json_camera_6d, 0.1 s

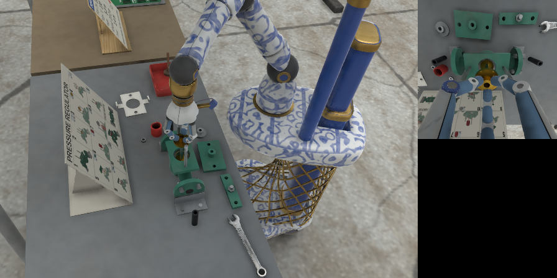R -82 -10 1140, -7 66 75, -24 72 -65, 17, tips 0 -17 146, 14 8 146, -14 8 147. Base. Camera 1063, 7 -65 -76
{"arm": {"position": [-0.082, -0.010, 1.140], "rotation": [0.968, 0.225, -0.108, -0.240, 0.719, -0.652], "gripper": 0.017, "thumb": [0.000, -0.017, 0.146], "index": [0.014, 0.008, 0.146], "middle": [-0.014, 0.008, 0.147]}, "base": [0.000, 0.000, 0.000]}

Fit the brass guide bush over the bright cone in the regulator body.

{"arm": {"position": [-0.083, 0.001, 1.152], "rotation": [0.968, 0.225, -0.108, -0.240, 0.719, -0.652], "gripper": 0.002, "thumb": [0.000, -0.010, 0.143], "index": [0.007, 0.004, 0.143], "middle": [-0.007, 0.003, 0.143]}, "base": [0.000, 0.000, 0.000]}
